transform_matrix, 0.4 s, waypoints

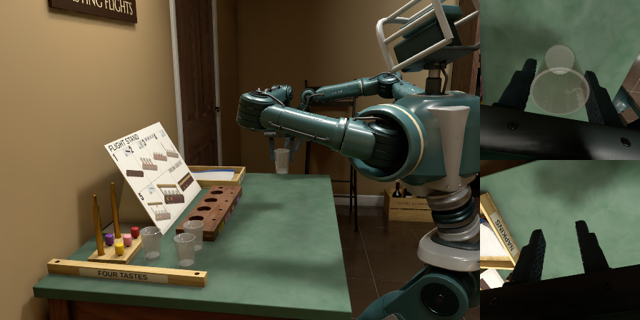R 623 -160 137, 24 18 -95, -78 -54 -30, 35. L 459 96 164, -1 -1 -100, -81 -58 1, 51. Base. Camera -383 1092 488, 70 -67 -25, -69 -72 -3
right matrix: 0.573 -0.783 0.243 0.623 -0.820 -0.543 0.184 -0.160 -0.012 -0.304 -0.953 0.137; gripper: 0.035
left matrix: 0.583 -0.812 -0.009 0.459 -0.813 -0.583 -0.006 0.096 0.000 0.011 -1.000 0.164; gripper: 0.051
base: 0.000 0.000 0.000

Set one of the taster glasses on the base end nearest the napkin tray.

right matrix: 0.573 -0.783 0.242 0.623 -0.820 -0.543 0.183 -0.160 -0.012 -0.304 -0.953 0.137
left matrix: 0.583 -0.812 -0.008 0.459 -0.812 -0.583 -0.006 0.096 0.000 0.010 -1.000 0.164; gripper: 0.050
base: 0.002 0.030 -0.044
